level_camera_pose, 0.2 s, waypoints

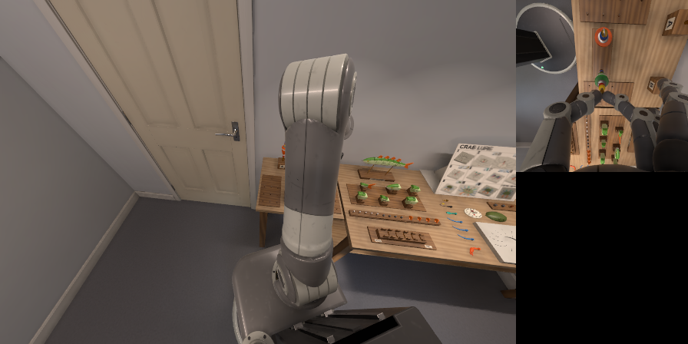R 286 644 515, 1 100 1, 14 -1 99, 0, tips 0 -12 175, 30 101 173, 0 11 177, -30 100 174. Camera 871, 0 77 64, 100 0 0
R572661379501600501514499599000t500500500i500500500m500500500r500500500

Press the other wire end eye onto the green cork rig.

Rt500502499i500499500m500494498
